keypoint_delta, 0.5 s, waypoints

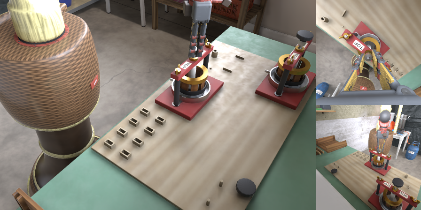R 123 552 859, -2 100 0, 11 1 -99, 25. Camera 1530, 0 69 73, 100 0 0

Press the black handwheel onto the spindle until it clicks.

R499500499498499510500500492
